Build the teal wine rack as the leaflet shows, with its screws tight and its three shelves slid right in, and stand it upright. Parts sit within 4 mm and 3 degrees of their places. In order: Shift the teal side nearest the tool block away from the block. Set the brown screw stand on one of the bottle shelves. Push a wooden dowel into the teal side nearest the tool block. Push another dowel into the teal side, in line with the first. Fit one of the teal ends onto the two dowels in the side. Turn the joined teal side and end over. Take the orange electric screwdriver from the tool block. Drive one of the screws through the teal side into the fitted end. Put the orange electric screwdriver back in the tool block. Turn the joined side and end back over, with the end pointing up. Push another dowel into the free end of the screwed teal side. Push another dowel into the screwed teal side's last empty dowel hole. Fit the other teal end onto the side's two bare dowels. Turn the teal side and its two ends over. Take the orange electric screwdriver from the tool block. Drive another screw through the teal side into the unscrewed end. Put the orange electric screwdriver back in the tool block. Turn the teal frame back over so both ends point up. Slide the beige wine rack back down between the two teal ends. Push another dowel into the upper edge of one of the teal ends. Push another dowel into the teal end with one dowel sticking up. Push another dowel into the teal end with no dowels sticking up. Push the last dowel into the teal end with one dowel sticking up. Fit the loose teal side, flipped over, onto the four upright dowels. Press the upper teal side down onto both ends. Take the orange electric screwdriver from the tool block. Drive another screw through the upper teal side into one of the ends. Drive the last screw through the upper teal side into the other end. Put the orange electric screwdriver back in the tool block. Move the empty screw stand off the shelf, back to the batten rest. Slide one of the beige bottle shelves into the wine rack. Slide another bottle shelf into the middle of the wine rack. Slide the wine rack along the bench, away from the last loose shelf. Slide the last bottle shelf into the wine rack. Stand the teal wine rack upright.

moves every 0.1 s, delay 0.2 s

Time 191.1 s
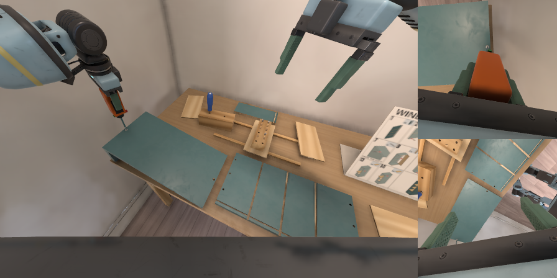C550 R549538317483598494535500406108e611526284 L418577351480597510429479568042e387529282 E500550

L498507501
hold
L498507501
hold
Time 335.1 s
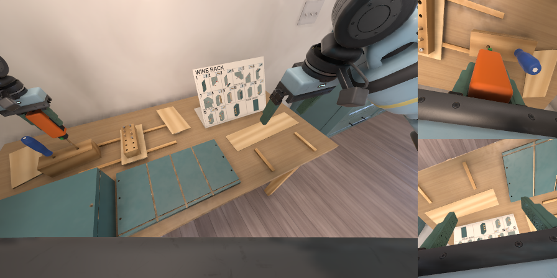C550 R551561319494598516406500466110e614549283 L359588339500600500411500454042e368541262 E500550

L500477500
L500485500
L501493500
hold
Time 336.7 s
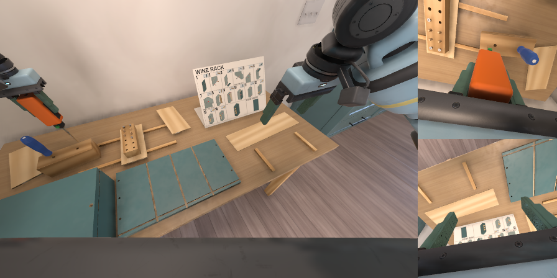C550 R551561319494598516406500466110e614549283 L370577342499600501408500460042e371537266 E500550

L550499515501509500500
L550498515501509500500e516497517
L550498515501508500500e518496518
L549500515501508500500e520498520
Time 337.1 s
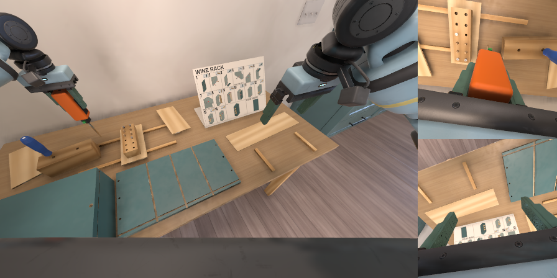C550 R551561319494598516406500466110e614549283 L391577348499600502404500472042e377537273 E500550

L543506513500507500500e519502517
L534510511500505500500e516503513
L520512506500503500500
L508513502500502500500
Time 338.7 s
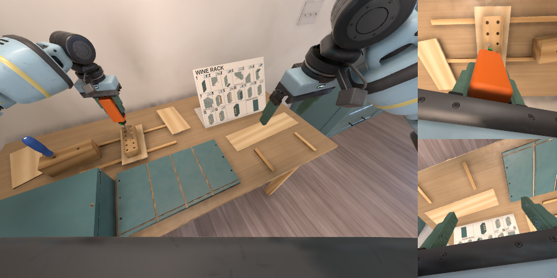C550 R551562319494598516406500466110e614549283 L412588355500600503401500483042e386542282 E500550

L500505500
hold
hold
hold
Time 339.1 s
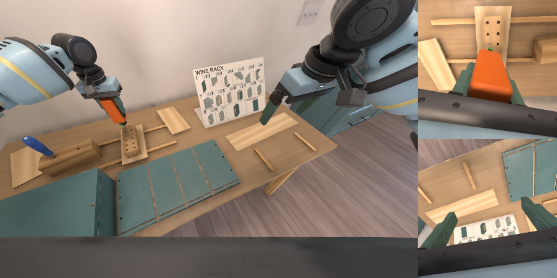C550 R551562319494598516406500466110e613549283 L412589355499600503401500483042e386542282 E500550

hold
hold
hold
L499503500
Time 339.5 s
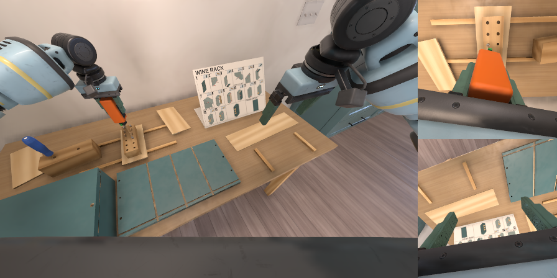C550 R551562319494598516406500466110e613549283 L412589355499600503401500483042e386542282 E500550

L499499500
L500491500
L500482500
L501475500
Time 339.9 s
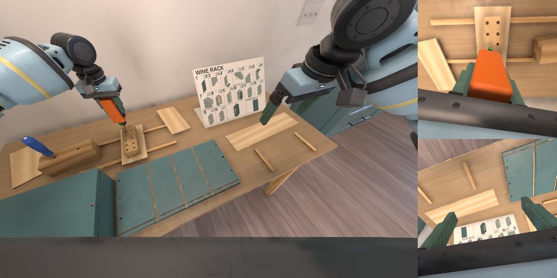C550 R551562319494598516406500466110e614549283 L412588355499600502401500483042e386542281 E500550

L501473499
L501469500
L500467500e504483501
L500472500e504484501
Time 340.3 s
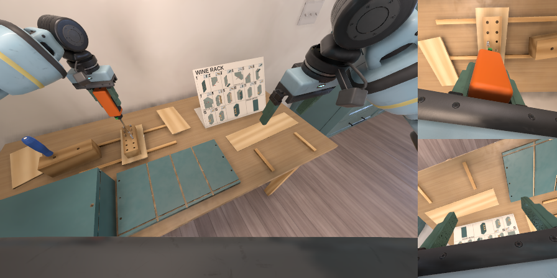C550 R551562319494598516406500466110e614549283 L412577355499600503401500483042e387537282 E500550

L500481499
L500490500
L500497500
hold
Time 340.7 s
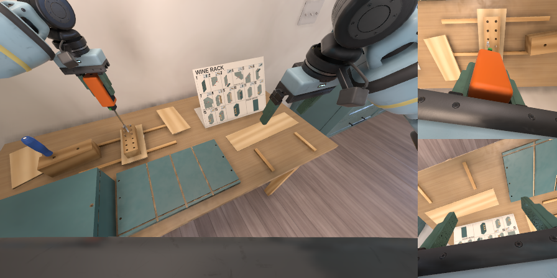C550 R551562319494598516406500466110e614549283 L412568355499600503401500483042e388532282 E500550

hold
B500500501
B500500508
B499501523
B498501539
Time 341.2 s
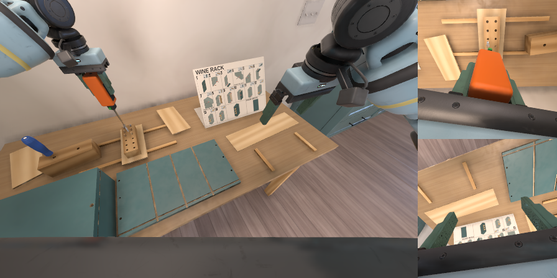C550 R551562319494598516406500466110e613549283 L412568355499600503401500483042e388532282 E500550

B497502553
B496502563
B496502569
B496502570
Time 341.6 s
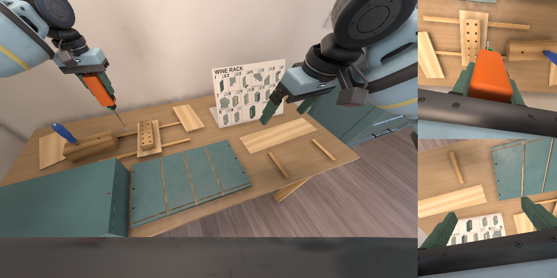C550 R551562319494598516406500466110e614549283 L412568355499600503401500483042e388532282 E500550

B497502568
B497502562
B497501552
B498501538
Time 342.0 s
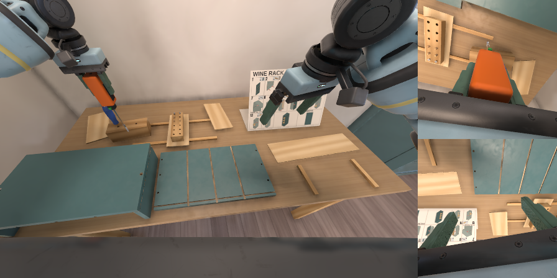C550 R551562319494598516406500466110e614549283 L412568355500600503401500483042e388532282 E500550

B499501522
hold
hold
hold
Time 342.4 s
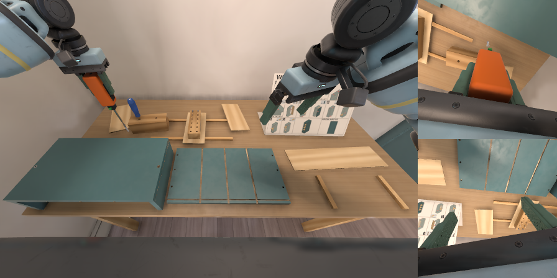C550 R551562319494598516406500466110e614549283 L412568355500600503401500483042e388532282 E500550

hold
hold
hold
hold
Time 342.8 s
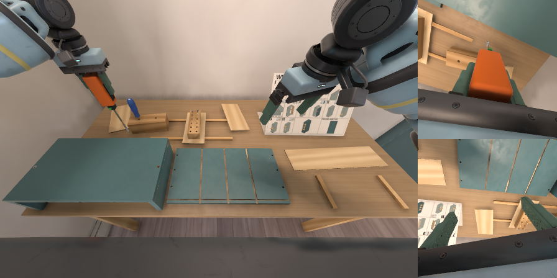C550 R551562319494598516406500466110e614549283 L412568355499600503401500483042e388532282 E500550

hold
L500492500
L501484499
L503472497500501500500
L507467493500502500500
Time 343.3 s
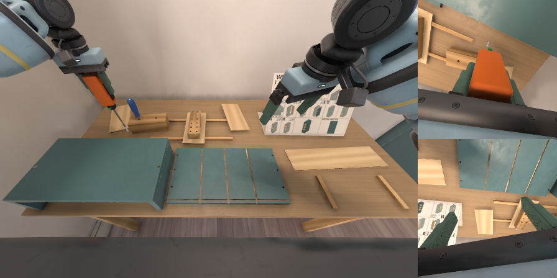C550 R551562319494598516406500466110e614549283 L412566355499600503401500483042e389531283 E500550

L515473484500505500500e496484494
Re500499500 L524484475500508500500e490485489
L530492469500510500500e488486486
L533498465499511500500e489491488
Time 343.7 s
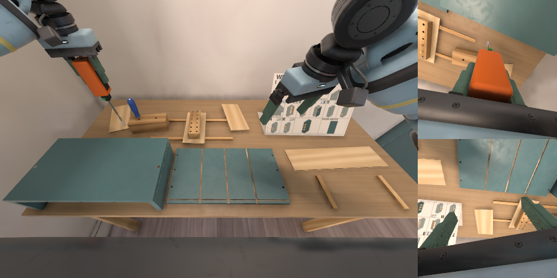C550 R551562319494598516406500466110e614549283 L416555350499600503401500488042e387525280 E500550

L535500463499512500500
L535500463499512499500
L535500463499512499500
L535499463500511499500
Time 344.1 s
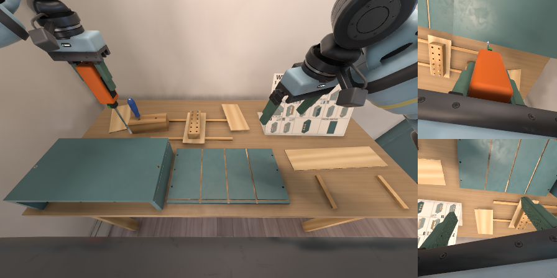C550 R551562319494598516406500466110e614549283 L430554335499600503400499505042e384523277 E500550

L536499463500511500500
L536500464499512500500e504495502
L533501466499511500500e506493503
L529503470499510499500
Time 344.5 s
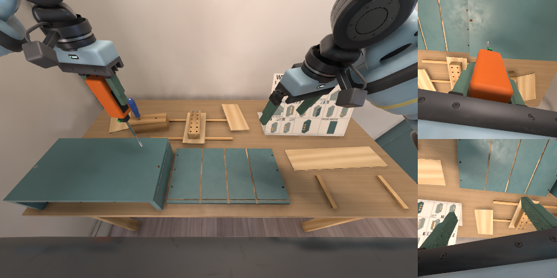C550 R551562319494598516406500466110e614549283 L445554320500600503402500522042e384522277 E500550

L521504479500507499500
L511506488500504500500
L504504496
L501501499
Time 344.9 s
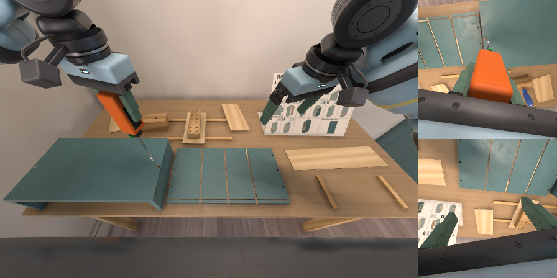C550 R551562319494598516406500466110e614549283 L455556309501600503406500534042e386521278 E500550

hold
hold
L501504501
L501509501
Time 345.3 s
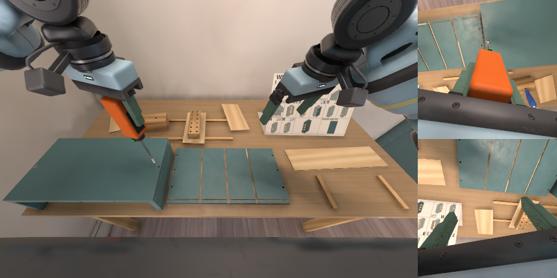C550 R551562319494598516406500466110e614549283 L456557308501600503406500535042e386521278 E500550

L501513502
L501514502
L501514501
L501511500
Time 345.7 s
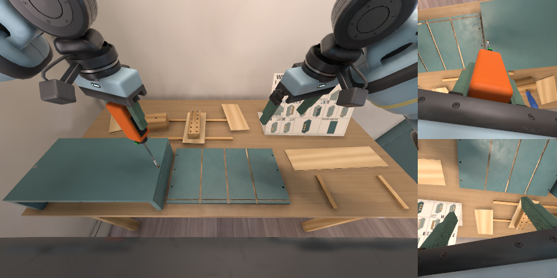C550 R551562319494598516406500466110e614549283 L457562309501600503406500535042e386524279 E500550

L500508500
L500507500
L500507500
L500505499
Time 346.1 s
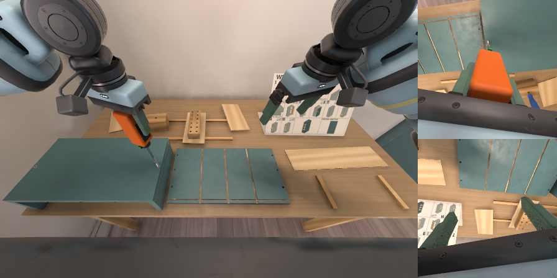C550 R551562319494598516406500466110e614549283 L457567309501600503406500535042e386526279 E500550

L500502499
L500500500
hold
hold
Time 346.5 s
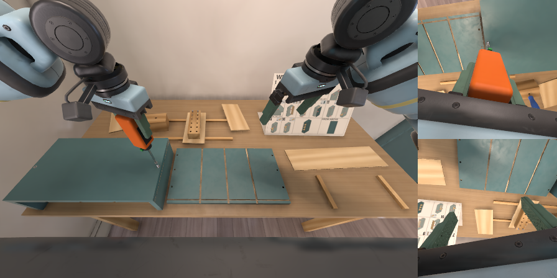C550 R551562319494598516406500466110e614549283 L457568309501600503406500535042e385527279 E500550

hold
L500502500
L500505500
L500506500
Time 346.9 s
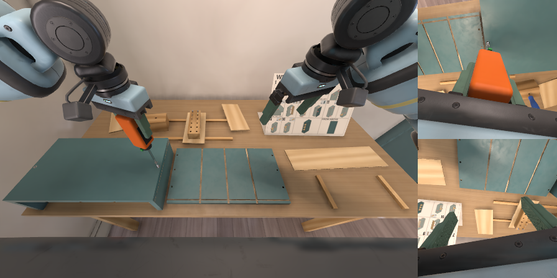C550 R551562319494598516406500466110e614549283 L457569309501600503406500535042e385527279 E500550

L500506500
L500507500
hold
hold
